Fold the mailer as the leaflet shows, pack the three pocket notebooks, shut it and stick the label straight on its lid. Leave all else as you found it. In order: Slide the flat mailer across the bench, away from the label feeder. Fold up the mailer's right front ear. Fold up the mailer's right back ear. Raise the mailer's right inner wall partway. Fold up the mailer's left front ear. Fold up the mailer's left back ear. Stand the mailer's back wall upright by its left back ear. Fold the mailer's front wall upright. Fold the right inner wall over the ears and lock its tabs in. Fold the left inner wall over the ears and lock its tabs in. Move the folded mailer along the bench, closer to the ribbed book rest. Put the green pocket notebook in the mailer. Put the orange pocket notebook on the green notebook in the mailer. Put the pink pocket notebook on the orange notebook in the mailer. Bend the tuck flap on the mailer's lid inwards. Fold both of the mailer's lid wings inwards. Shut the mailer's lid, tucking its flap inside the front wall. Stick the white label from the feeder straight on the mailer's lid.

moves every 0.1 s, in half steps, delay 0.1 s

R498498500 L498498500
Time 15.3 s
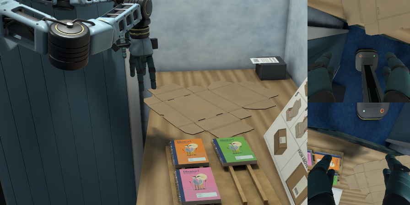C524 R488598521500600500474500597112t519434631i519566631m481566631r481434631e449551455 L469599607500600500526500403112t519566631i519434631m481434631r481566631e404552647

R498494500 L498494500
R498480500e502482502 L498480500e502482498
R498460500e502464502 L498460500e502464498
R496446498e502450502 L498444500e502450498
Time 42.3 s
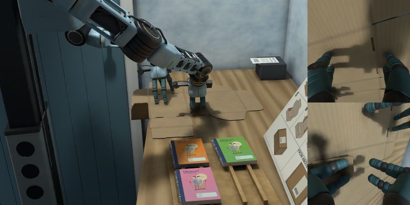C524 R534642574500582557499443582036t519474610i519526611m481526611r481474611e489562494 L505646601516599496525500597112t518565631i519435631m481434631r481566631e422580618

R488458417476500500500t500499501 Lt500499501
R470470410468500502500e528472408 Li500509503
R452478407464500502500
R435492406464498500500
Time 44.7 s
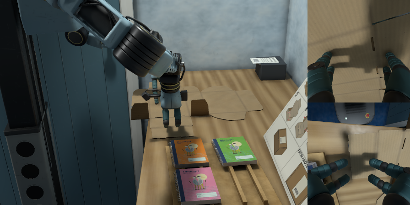C524 R509640523500599513499487599037t519473611i519526611m481526611r481474611e490555449 L505646601516599496526500597112t518566631i519435631m481434631r481566631e422580618

hold
R502520502500498500500 Li500504502
R504538502500496500500e501508518
R504548504
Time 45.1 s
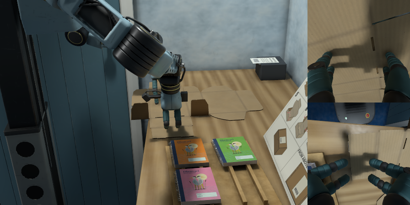C524 R509642523500599513499487599037t519473611i519526611m481526611r481474611e490556449 L505646601516599496526500597112t519566632i519435632m481434631r481566631e422580618

R504544506 Li500504501
R500538504
R498532506 Li500503501
R499520510 Lt499500499
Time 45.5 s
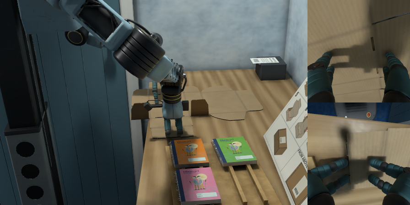C524 R510650523499599513498487599037t519473611i519526611m481526611r481474611e490558453 L505646601516599496526500597112t519566632i519435631m481434631r481566631e422580618

R499508516
R499504520
R499502522
R499494520
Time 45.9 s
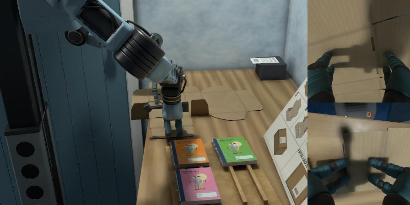C524 R510651524500599512498488599037t519473611i519526611m481526611r481474611e490559455 L505646601516599495526500597112t518566630i519435631m481434631r481566631e422580618

R499484518 Li500502501
R499474518t500501499
R499466518 Lt500499501i500501501
R498456526
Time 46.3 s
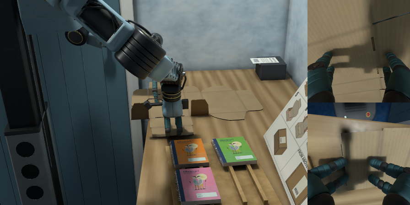C524 R510648526500599512498488599039t519471613i519526611m481526611r481471613e490559455 L505646601516599495526501597112t518567630i519435631m481434631r481566631e422580618

R496448536t500503497r500503497
R497446548506500500500t500504497
R496450560512500501500t500504496r500504497 Li500500501
R497460570518500501500r500503497 Lt499498501i500499500
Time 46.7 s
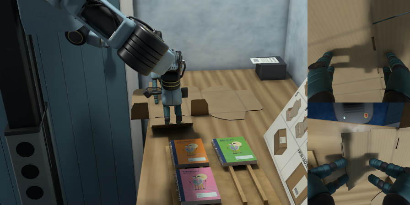C524 R510639530500599513497487599038t519472612i519526611m481526611r481473612e492556455 L505646601516599495526501596112t519567631i519436632m481434631r481566631e422580618

R496474566520500501500
R498488524522500501500
R500500472526500500500 Lt500498501
R501512432526500500500t500499502r500498502e468484410 Lt500498501i500499500
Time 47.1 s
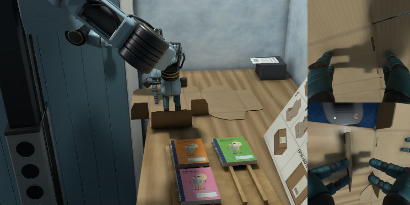C524 R509634538499597524497476597034t519476608i519527611m481527611r481476608e493556456 L505646602516599496526500597112t518566631i519434631m481434631r481566631e422580618

R503522422526502500500t500498502r500498502e464482414
R502540436520500501500
R499558460514500501500t500499501r500499501
R499564486512500501500 Li500500499
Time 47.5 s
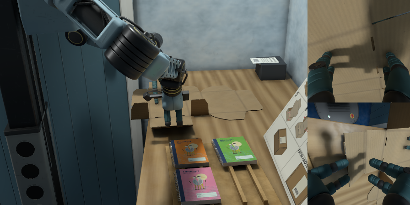C524 R510639526499592538497462592036t519474610i519527611m481527611r481474610e487554442 L505646602516599496526500597112t519566631i519434632m481434631r481566631e422580618

R498558506512500501500
R500536530512500499500
R499512548512500499500
R498490558512500499500
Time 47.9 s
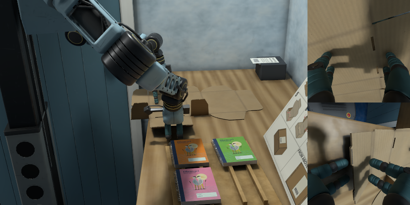C524 R510648528499589545497455589037t519474611i519527611m481527611r481474611e484558443 L505646602516599496526499597112t519566631i519434630m481434631r481566631e422580618

R498472558510502499500
R498452552 Li500500501
R499436544
R497430544502502498500
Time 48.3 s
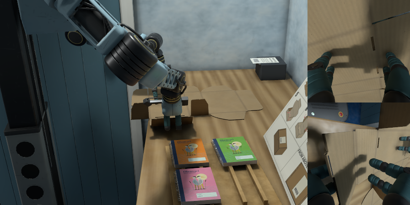C524 R509642538499587550498450587037t519473611i519527611m481527611r481474611e485559447 L505646602516599496526500597112t519566631i519434631m481434631r481566631e422580618

R497432548502502494500
R498438558501504492500
R498444564499504492500
R499456572499506490500e519504545
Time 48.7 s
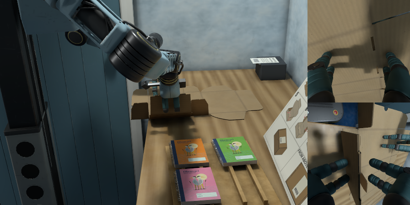C524 R509630547503586550498450586037t519473611i519527611m481527611r481473611e488558449 L505646602516599496526500597112t519566631i519434631m481434631r481566631e422580618

R499466578501506490500
R498478582501506490500
R497490574501506492500
R498500524498502496500
